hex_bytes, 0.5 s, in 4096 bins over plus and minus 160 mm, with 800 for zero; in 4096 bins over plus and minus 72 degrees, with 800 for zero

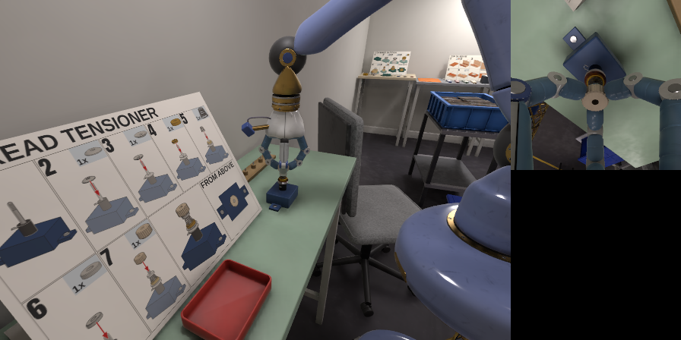R 63 276 561, 0 100 0, 11 0 99, 21, tips 0 -19 132, 16 9 132, -16 8 132. Base. Camera 357, -1 44 90, 100 1 0

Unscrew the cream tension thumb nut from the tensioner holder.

8018027FE7FD7FA18DF4C800800800800800800800800800800800800
